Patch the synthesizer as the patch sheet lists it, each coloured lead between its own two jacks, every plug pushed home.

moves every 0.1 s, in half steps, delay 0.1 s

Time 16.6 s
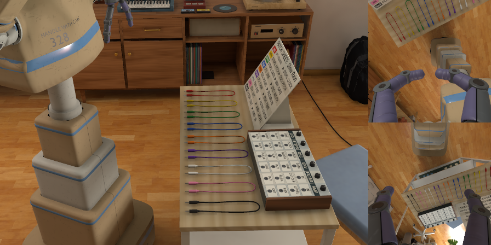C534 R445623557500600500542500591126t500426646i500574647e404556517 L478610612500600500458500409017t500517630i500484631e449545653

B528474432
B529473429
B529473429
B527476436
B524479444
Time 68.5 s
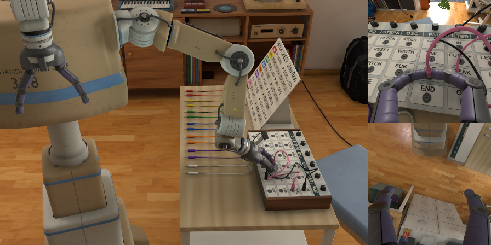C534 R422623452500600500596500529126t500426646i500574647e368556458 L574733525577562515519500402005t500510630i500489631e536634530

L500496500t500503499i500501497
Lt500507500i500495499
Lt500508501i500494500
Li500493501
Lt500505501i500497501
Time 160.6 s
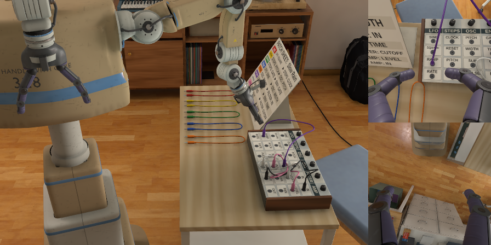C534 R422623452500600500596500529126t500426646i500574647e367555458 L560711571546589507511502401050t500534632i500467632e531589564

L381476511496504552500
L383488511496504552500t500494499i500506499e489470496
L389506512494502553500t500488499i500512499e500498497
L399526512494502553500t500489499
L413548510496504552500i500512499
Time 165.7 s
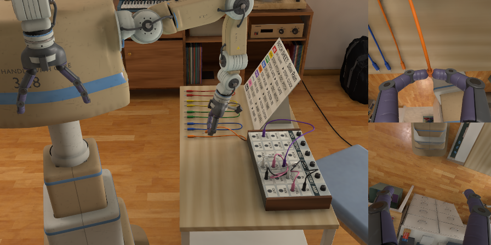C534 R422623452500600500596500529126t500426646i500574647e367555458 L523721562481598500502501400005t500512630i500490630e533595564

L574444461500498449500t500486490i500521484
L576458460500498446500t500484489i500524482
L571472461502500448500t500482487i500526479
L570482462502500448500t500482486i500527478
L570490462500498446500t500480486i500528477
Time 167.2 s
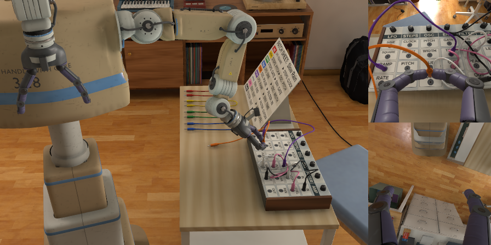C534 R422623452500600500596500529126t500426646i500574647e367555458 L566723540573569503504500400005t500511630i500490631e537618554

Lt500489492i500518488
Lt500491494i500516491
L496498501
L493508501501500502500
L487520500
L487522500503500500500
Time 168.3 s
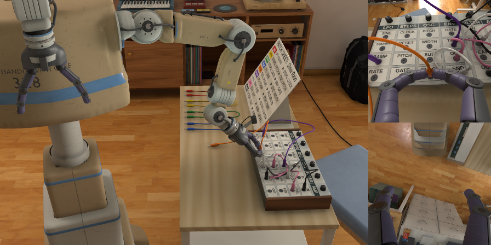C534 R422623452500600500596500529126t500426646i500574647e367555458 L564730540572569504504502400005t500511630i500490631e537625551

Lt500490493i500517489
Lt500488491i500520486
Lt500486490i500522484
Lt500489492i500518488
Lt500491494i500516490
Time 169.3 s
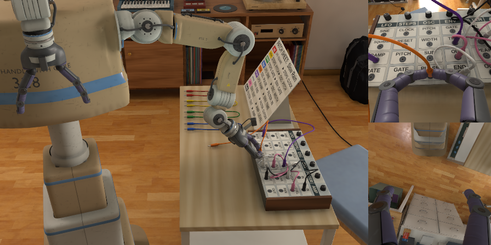C534 R422623452500600500596500529126t500426646i500574647e368555458 L564732540572569504504502400005t500512630i500490631e537627551

L498510501t500484489i500525482
L498510501t500482487i500527479
L498510501t500481486i500529476
L500510500
L501514502
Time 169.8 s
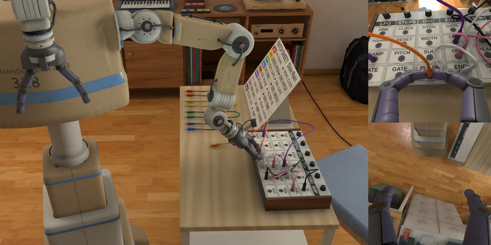C534 R422623452500600500596500529126t500426646i500574647e368555458 L564733540572569505505502400005t500511630i500490631e536628550

L501516502
L498518501500500503500
L500518503
hold
hold
L498506501t500485490i500524484
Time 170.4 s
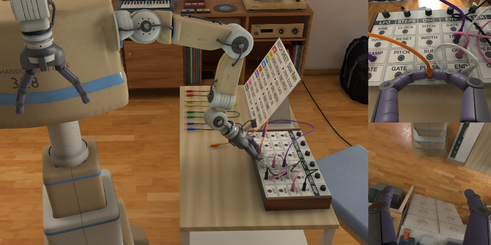C534 R422623452500600500596500529126t500426646i500574647e368556458 L564733540572569505505501400005t500511629i500489630e536628550

L498498501t500495497i500509496
Lt500501500i500499500
Lt500503500i500497500
L498498501t500505500i500495500
hold
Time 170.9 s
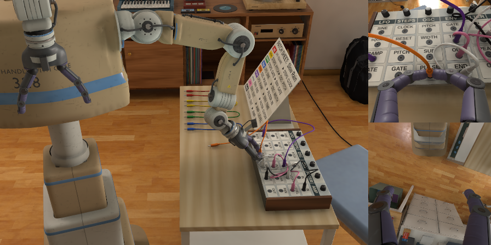C534 R422623452500600500596500529126t500426646i500574647e368555458 L564733540571570504505502400009t500513629i500488630e537627550

Lt500502500i500497500
Li500498500
L497492502t500505500i500494500
L498476501t500516502i500483501
L498458501500500503500t500517503i500483502
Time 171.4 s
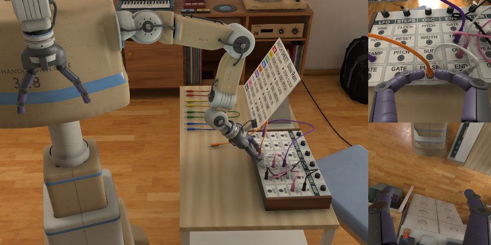C534 R422623452500600500596500529126t500426646i500574647e367555458 L564733540572570504505502400017t500517629i500484630e537627550

L498442501499500506500t500512502
L497436502499502506500
L491432502499502508500i500498500
L480436501501502514500
L457444501500502526500
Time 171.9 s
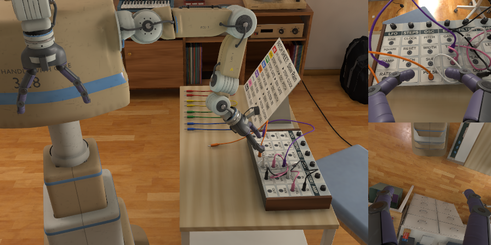C534 R422623452500600500596500529126t500426646i500574647e367555458 L563717540567574504504502400050t500534632i500467632e537608558

L433456503502504537500
L417468505501504546500e478438533
L414482508502504550500t500494498i500506498e478452530
L423506506501506553500t500488498i500512498e489476512
L434526504501506553500i500511499e500498497
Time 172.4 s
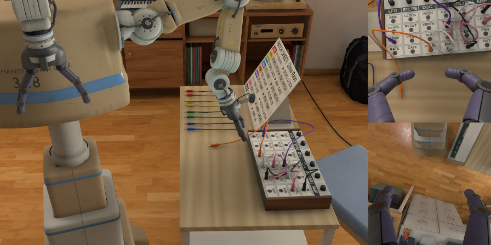C534 R422623452500600500596500529126t500426646i500574647e367556458 L543710540535594502499503400045t500531631i500469631e532593565

L447546504501504553500i500512500
L454562506501504553500t500496500i500505500
L456570522501506553500t500498500i500505500
L458568541500506551500
L461554572501504543500t500498500
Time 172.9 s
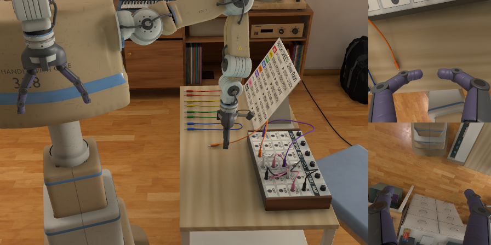C534 R422623452500600500596500529126t500426646i500574647e367555458 L529725544487599503492502400022t500521630i500482631e536604559

L466536599501502533500t500497500
L473518598499502521500t500498498i500506497
L480510587498502514500t500498500i500501500
L488504561499500508500t500497498i500506497
L492502537501500504500t500499501i500497501
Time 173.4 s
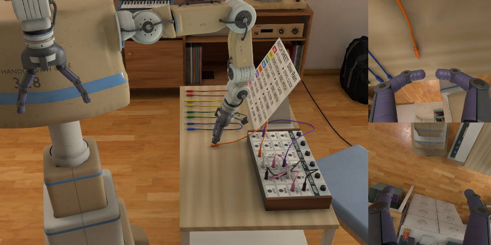C534 R422623452500600500596500529126t500426646i500574647e367555458 L522733567464593504490500401015t500518629i500486629e537611558

L493500521
hold
L497496500500500500500
hold
hold
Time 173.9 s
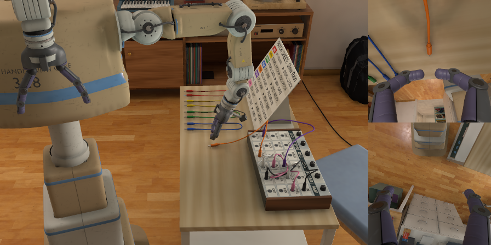C534 R422623452500600500596500529126t500426646i500574647e367555458 L521734570463593504490500401017t500517630i500483630e537612558

hold
hold
L497498500
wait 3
L504518502501500507500
L510540502501500514500
L512548503502500519500
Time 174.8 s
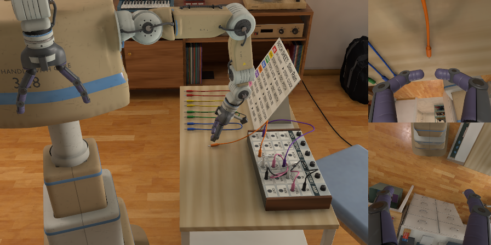C534 R422623452500600500596500529126t500426646i500574647e367556458 L522738570458590504490500401017t500517630i500483630e537618556

L511548501502502519500
L506536501500500510500
L500522500500500503500
L498510501
hold
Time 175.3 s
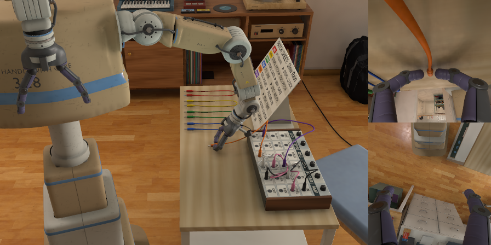C534 R422623452500600500596500529126t500426646i500574647e367555457 L524747570449586505489500401017t500517630i500483630e535633552

hold
Lt500495500i500504500
hold
Li500504500
Lt500497500i500505500
Lt500497500
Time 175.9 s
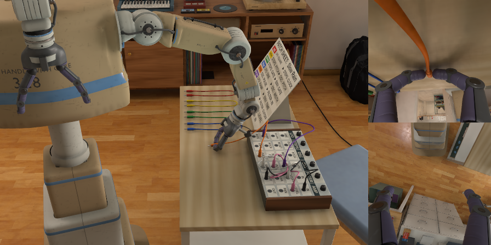C534 R422623452500600500596500529126t500426646i500574647e367555458 L524747570449586505489500401009t500512630i500487630e535633552

Lt500498498i500505497
Lt500491493i500515490
Lt500485488i500524481
Lt500484487i500526480
Lt500482487i500527479
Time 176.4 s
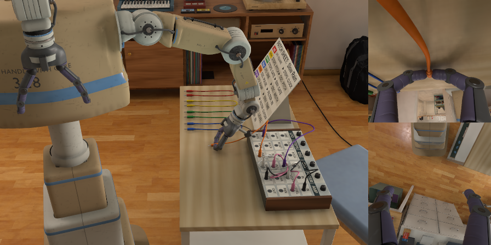C534 R422623452500600500596500529126t500426646i500574647e367555458 L524747570449586505489500401006t500511629i500489629e535633552

hold
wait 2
L497478500499502493500
L500458497497502484500
L516442485494502477500
L533436468492504471500
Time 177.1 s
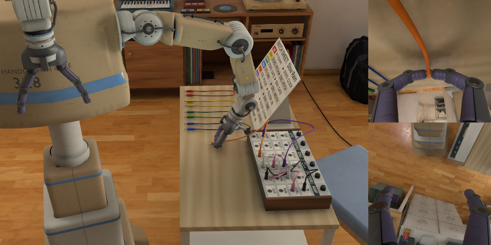C534 R422623452500600500596500529126t500426646i500574647e367555458 L525742570456590505488499401005t500510629i500489630e537621555

L552430450492504465500
L567430439492504465500
L577430433491506463500e486428527
L577432430492506461500e481442531
L579436429490504459500e483456524
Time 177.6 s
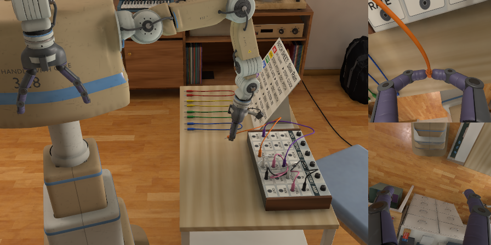C534 R422623452500600500596500529126t500426646i500574647e367556458 L543724554488599499483497402005t500510629i500489630e534598563

L579444429490504459500
L584454425489506455500
L587464423490506452500
L590476420490506452500
L589486419488506450500
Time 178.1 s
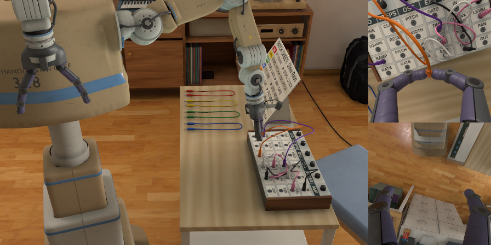C534 R422623452500600500596500529126t500426646i500574647e367555458 L567712534528595490477497403005t500510629i500489630e533596563

L589492419487506449500
L585498424488506450500
L574510436492504458500
L558522448492504465500
L533538468494504477500
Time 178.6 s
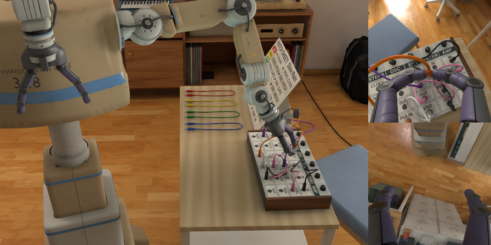C534 R422623452500600500596500529126t500426646i500574647e367555457 L591712514563575480471499404005t500510629i500489630e538611555

L514552486497502487500
L502548496
L497536500
L497516502
L497502502
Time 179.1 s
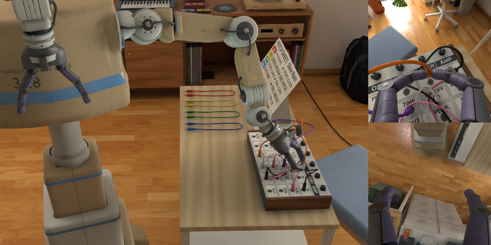C534 R422623452500600500596500529126t500426646i500574647e367555457 L595723510569569478470500405005t500510629i500489630e538622550

L496498501
hold
hold
L493508503502500503500
L488520502505500506500
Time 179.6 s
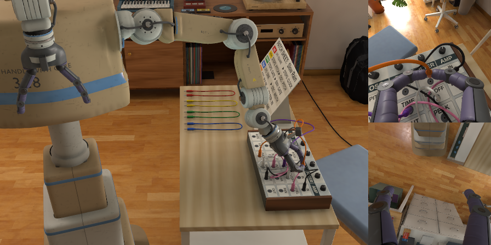C534 R422623452500600500596500529126t500426646i500574647e367555458 L595724510569569478470500405005t500510629i500489630e538622549

L490522500504500505500
L494518502502500503500
L495514504
L497508502
L497506500
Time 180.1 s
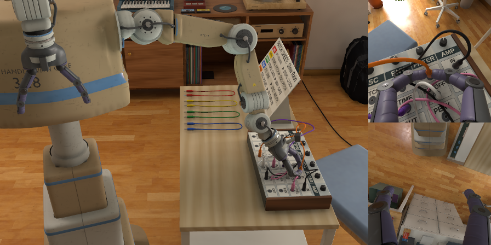C534 R422623452500600500596500529126t500426646i500574647e367555458 L593730511566572480470501405005t500510629i500489630e537626547

L497506500
L496504501
hold
hold
L497506500
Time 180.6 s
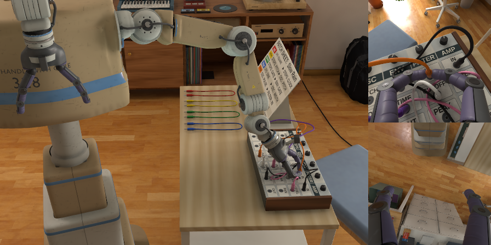C534 R422623452500600500596500529126t500426646i500574647e367555458 L593731511566572480470501405005t500510629i500488630e537627547

L497512500
L497510500
L496510501
L496512501
L496514501
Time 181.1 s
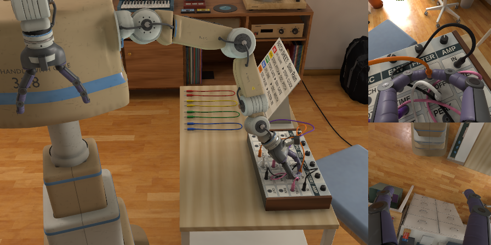C534 R422623452500600500596500529126t500426646i500574647e368555458 L593732510567572480470501405006t500510629i500488629e537628546

L496516501
L497514502
L496512501
L496512501
L496512501
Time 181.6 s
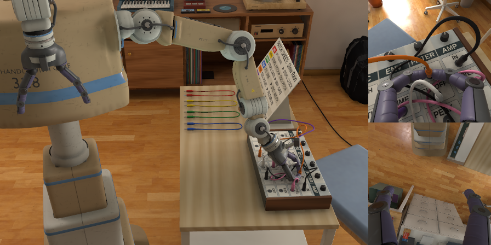C534 R422623452500600500596500529126t500426646i500574647e368555458 L593734510567572480470501405006t500510629i500488629e537630546

L496514501
hold
hold
L496506501t500484489i500526482
L496498501t500492495i500515492
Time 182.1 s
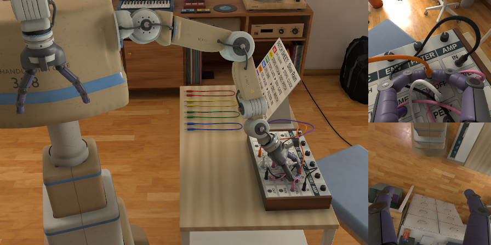C534 R422623452500600500596500529126t500426646i500574647e368556458 L593734510567572480470501405006t500510629i500488629e537630546

L496496501t500503500i500501499
Lt500506501i500495501
Lt500507501i500493501
Lt500506502i500493502
L498496501t500504501i500497501
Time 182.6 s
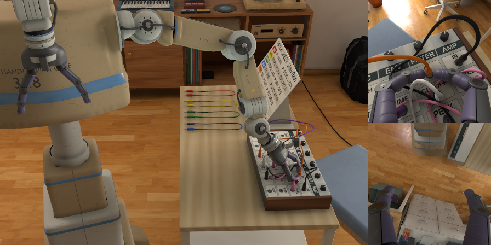C534 R422623452500600500596500529126t500426646i500574647e367555458 L593734510566572480470501405017t500517630i500483630e537630546

hold
Lt500505500i500498500
L496480501t500518500i500486500
L498460501501500502500t500522500i500485501
L500444500501498504500t500520500
L497436500501498507500t500512500
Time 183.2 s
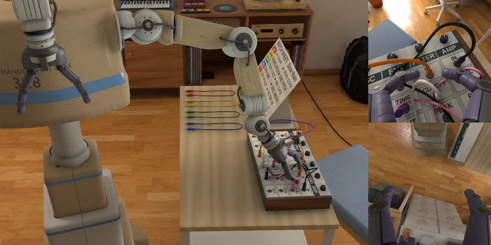C534 R422623452500600500596500529126t500426646i500574647e367555458 L593729511566573481470502405049t500536631i500471631e538623548

L493430503500498510500t500506500
L485428504502498512500t500502500
L458440515502496519500t500494501
L427454528503494529500t500491501
L405464535504492537500t500491501e486448537
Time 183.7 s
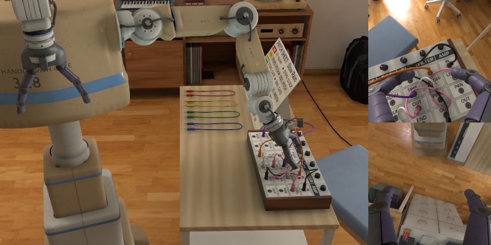C534 R422623452500600500596500529126t500426646i500574647e367555458 L587713513556581483472499404057t500541631i500468632e537607557

L390470539505492542500e483456537
L383476543507492543500
L381480544508490545500
L384486544508490545500
L380490545506490546500
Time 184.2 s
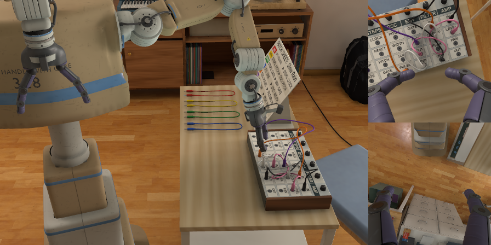C534 R422623452500600500596500529126t500426646i500574647e367556458 L557707523523597491481496402050t500534632i500468632e532595565

L383502543506490546500
L387516542508492548500t500498498i500503499
L392538541506492549500t500489498i500512499
L398558538506490552500
L412570540507490551500t500491500i500513500
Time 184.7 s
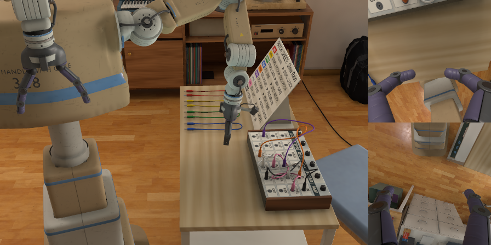C534 R422623452500600500596500529126t500426646i500574647e367556458 L525713534481598497492495400038t500528630i500473631e533598564

L420578544508490548500t500495500i500505500
L429574562505490542500i500505500
L440560582503492533500t500499500
L456538586502496522500t500498500
L471520579502498512500t500497500
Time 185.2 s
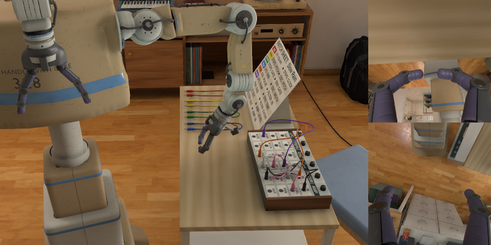C534 R422623452500600500596500529126t500426646i500574647e367556458 L506732551445584499501499400021t500521630i500483631e537616556

L482510563502498506500t500498499i500504498
L490506542501498504500t500498500i500500499
L493502523i500499500
Li500498501
L497496502
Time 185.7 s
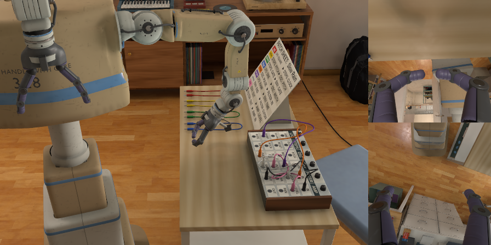C534 R422623452500600500596500529126t500426646i500574647e367556458 L502734563441581498502500400017t500518630i500484630e537619555

hold
hold
B494502500
B481505500
B466508500
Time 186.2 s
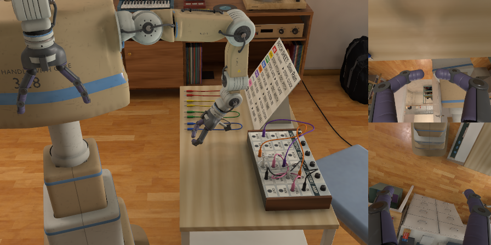C534 R422623453500600501596500529126t500426646i500574647e367556461 L502734564441581499502500400018t500518630i500483631e537619559

B454511499
B448513499
B447514500
B453512500
B464509500
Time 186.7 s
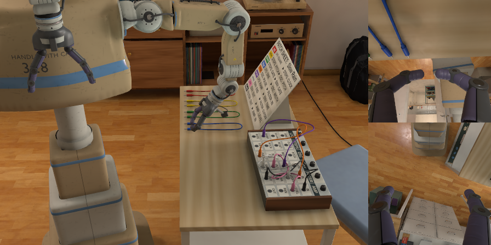C534 R421623481500600500596500529126t500426646i500574647e366556488 L501734592441581498502499400018t500518630i500483631e535619586

B477506500
hold
hold
hold
hold
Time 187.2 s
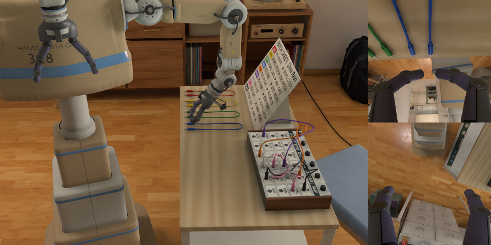C534 R420623488500600500596500529126t500426646i500574647e365556494 L501734599441581498502500400018t500518630i500483631e535619592

hold
hold
hold
hold
hold
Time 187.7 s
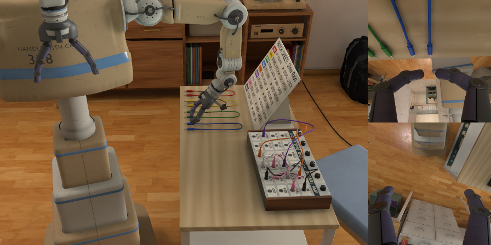C534 R420623488500600500596500529126t500426646i500574647e366556494 L501734599441581499502500400018t500518630i500483631e535619591

hold
L498514501499500506500
L497534500500500513500
L497546500501500517500
L498548497499500518500
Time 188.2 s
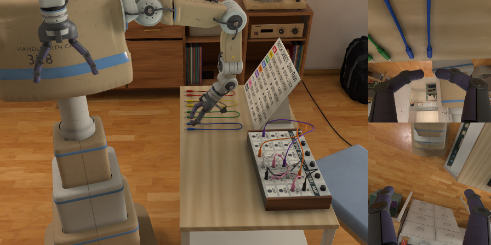C534 R420623488500600500596500529126t500426646i500574647e366556494 L501739599436577499502500400018t500518630i500483631e534629588

L498536491498502514500
L497522487501502507500
L499514486
L498510488
L499504493
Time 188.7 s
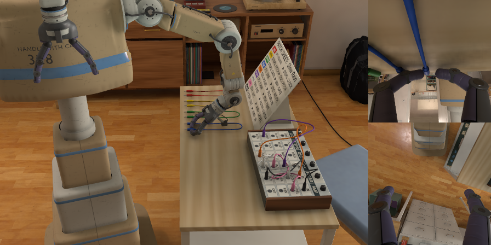C534 R420623488500600500596500529126t500426646i500574647e365556494 L501747596429571499502500400018t500518630i500483631e531640585

hold
hold
Lt500496500i500505500
hold
Lt500496500i500505500
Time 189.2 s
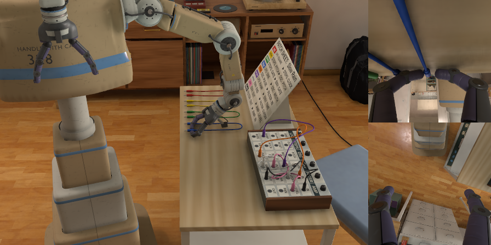C534 R420623488500600500596500529126t500426646i500574647e366556494 L501748595429571499502501400014t500515630i500485630e531640585

Lt500497500i500505500
Li500505500
Lt500502500i500500501
Lt500495497i500510494
Lt500488492i500520486
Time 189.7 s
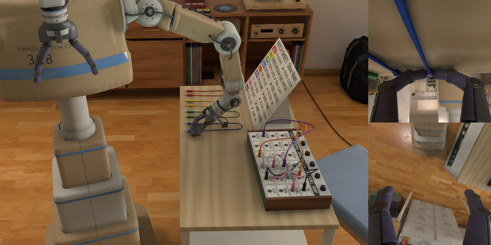C534 R420623488500600500596500529126t500426646i500574647e366556494 L501748595429571499502501400008t500513629i500489631e531640585

Lt500482488i500526479
Li500525480
Lt500481488i500527480
Lt500482487
Lt500482487i500527479
